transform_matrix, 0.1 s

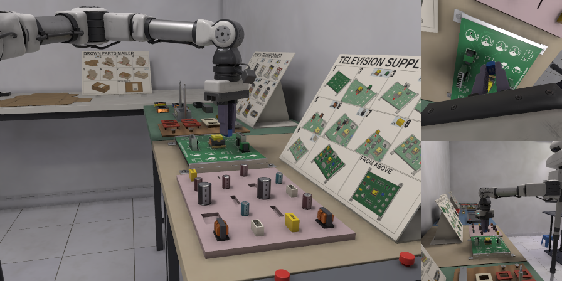R 709 230 87, 1 -1 -100, -71 -70 0, 15. Base. Camera 659 -623 279, 1 97 -25, 100 -1 0
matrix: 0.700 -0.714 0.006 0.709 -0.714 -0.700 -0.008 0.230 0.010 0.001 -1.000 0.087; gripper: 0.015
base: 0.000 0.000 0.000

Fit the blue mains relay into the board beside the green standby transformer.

matrix: 0.392 -0.920 0.002 0.711 -0.920 -0.392 -0.004 0.239 0.005 0.000 -1.000 0.082; gripper: 0.000
